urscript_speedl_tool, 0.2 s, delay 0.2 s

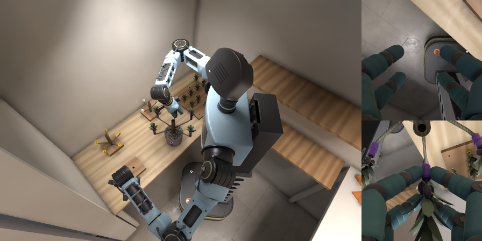R -6 893 655, 39 91 17, -37 -1 93, 5, tips 19 -5 130, 19 15 128, -19 6 128, -19 -5 128. L -225 1007 255, 0 100 0, 11 0 99, 39, tips 19 27 131, 19 -28 131, -19 -28 131, -19 28 131. Base. Camera 1201, 1 83 56, 100 -1 0

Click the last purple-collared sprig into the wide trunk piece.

speedl(in_tool([0.126, -0.149, 0.034, 0.00, 0.00, 0.00]), a=5) # right
rq_move(255) # right
set_thumb([0.000, -0.005, -0.001]) # right
set_index([0.000, 0.006, 0.001]) # right
set_middle([0.000, 0.002, 0.005]) # right
set_ring([0.000, -0.004, 0.006]) # right
speedl(in_tool([0.000, -0.002, 0.000, 0.00, 0.00, 0.00]), a=5) # left
rq_move(166) # left
set_thumb([0.000, 0.000, 0.000]) # left
set_index([0.000, 0.000, 0.000]) # left
set_middle([0.000, 0.000, 0.000]) # left
set_ring([0.000, 0.000, 0.000]) # left
set_base([0.000, 0.000, 0.00])
